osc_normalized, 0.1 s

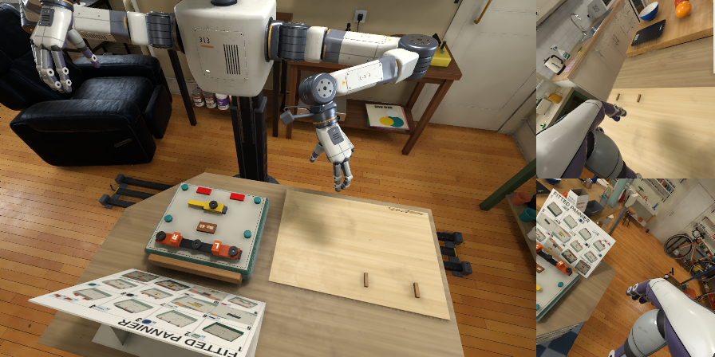R 408 -265 451, 0 0 -100, 100 0 0, 96, tips 15 -12 123, 21 106 124, 4 106 125, -13 107 122, -28 104 102. L 421 377 239, -1 -1 -100, -71 -70 2, 96, tips 15 12 123, 24 -105 124, 6 -106 125, -10 -40 66, -22 -39 60. Base. Camera 889 315 772, -61 -13 -78, -21 98 -1

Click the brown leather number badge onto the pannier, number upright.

done
